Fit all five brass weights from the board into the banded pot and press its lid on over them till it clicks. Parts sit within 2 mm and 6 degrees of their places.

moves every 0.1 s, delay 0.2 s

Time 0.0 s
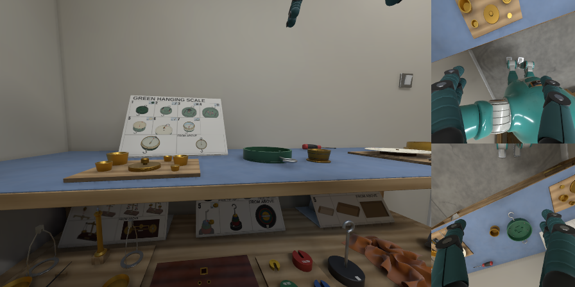C504 R553448317500600500403500525126t500425646i512574647m488574647e595424266 L460448293499600500597501474126t500575645i512426647m488426647e396427291 E515504

hold
R500497499 L500497500e499495496
R500489499e499491499 L500490499e498487493
R499480498501500500500e498482497 L499482498501500500500e498480493
R499474498e496476496 L499475498e500477495
R500472499e494476497 L500473499e502477497
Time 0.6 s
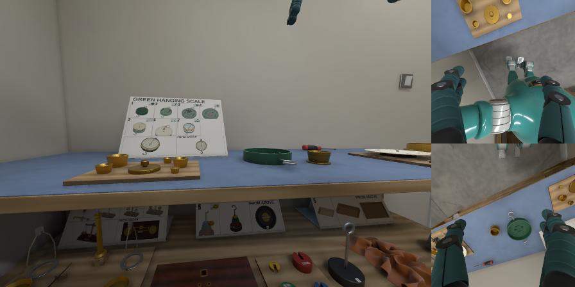C504 R553447317500600500403500525126t500425646i512574647m488574647e595425266 L460447292499600500597501474126t500575645i512426647m488426647e395427289 E515504

R500476500e495478497 L500475500e502479498
R500480500e497480498 L500480500e500480498
R500481500e497480498 L500481500e499480498
R500482501e497480498 L501481501e499480498
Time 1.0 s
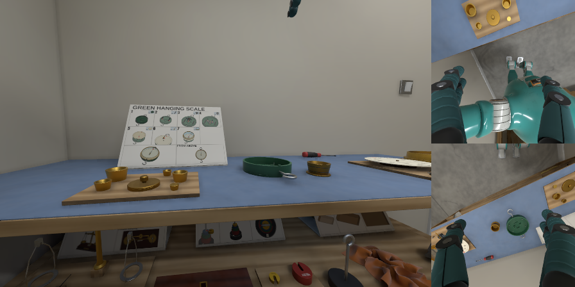C504 R553445315500600501403500525126t500425646i512574647m488574647e592424263 L459446291499600501597501474126t500575645i512426647m488426647e396426286 E515504

R500488502e499482498 L501486502e498481497
R501498503499500500500e501491500 L501496503499500500500e497490499
hold
L500502501
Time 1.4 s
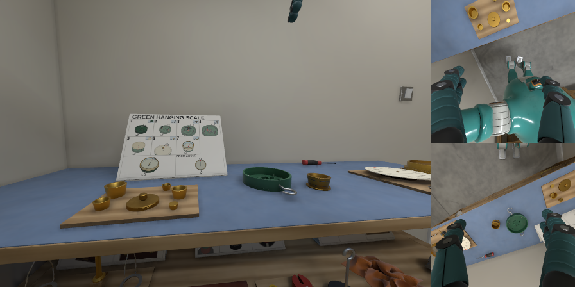C504 R552449314500600501403500525126t500425646i512574647m488574647e591426261 L459449290499600501597501474126t500575645i512426647m488426647e395428284 E515504

R500498500
hold
hold
B500500505
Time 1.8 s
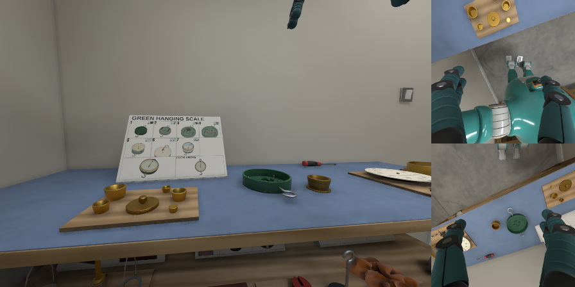C504 R553450315500600500403500525126t500425646i512574647m488574647e591426261 L459451290499600500597501474126t500575645i512426647m488426647e395428284 E515504

R500500500 B500499513
B500498523
B500497533
B501497543
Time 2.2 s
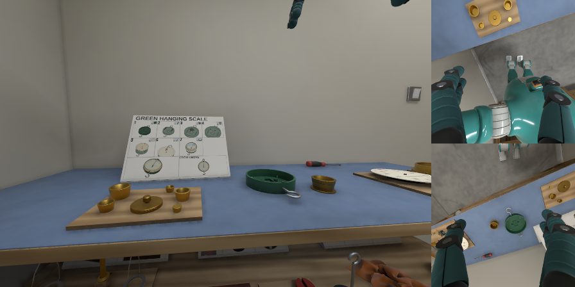C504 R553450315500600500403500525126t500425646i512574647m488574647e591426260 L459451290499600500597501474126t500575645i512426647m488426647e395428285 E515504

B501496552
B501496559
B501495566
B501495571
